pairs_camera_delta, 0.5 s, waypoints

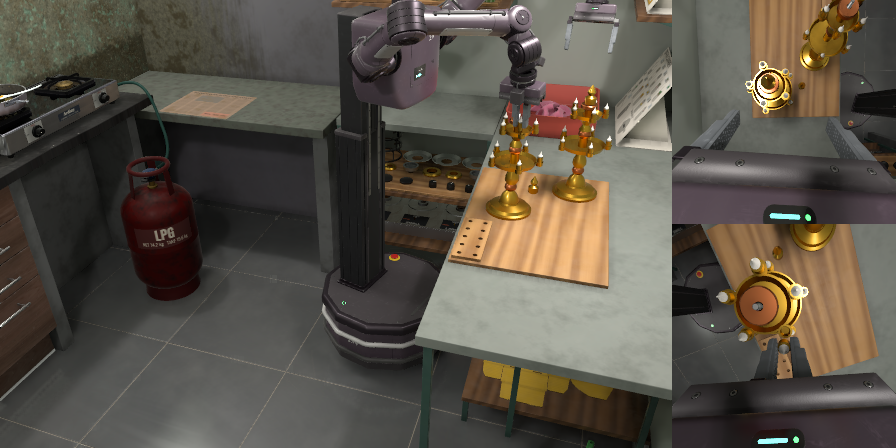R 508 -280 1715, 14 77 62, 80 28 -53, 15. L 745 -522 1840, -12 97 20, -90 -20 40, 110. Base. Camera 1763, -4 -86 -51

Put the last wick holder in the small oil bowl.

R: position x=+6 y=-2 z=+4 rotation rx=+0.3 ry=-0.2 rz=-0.5 grip=-14 | L: position x=-1 y=+0 z=-1 rotation rx=+0.1 ry=+0.0 rz=-0.1 | base forward=+0 left=+0 turn_left=+0.0
